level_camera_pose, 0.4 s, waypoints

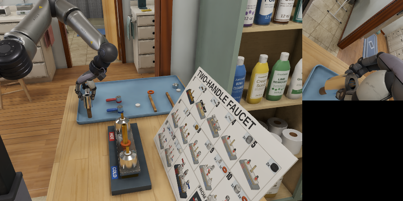R -251 458 818, 0 100 0, -99 0 13, 25, tips 13 20 104, 20 58 105, 5 59 105, -8 34 50. Base. Camera 1438, -1 50 86, 100 1 0
R437614455500600500401500513025t500500500i500500500m500500500r500500500 B500500500

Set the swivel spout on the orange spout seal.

R450604438498600504407500464011t503533486i498482494m500482493r500500498
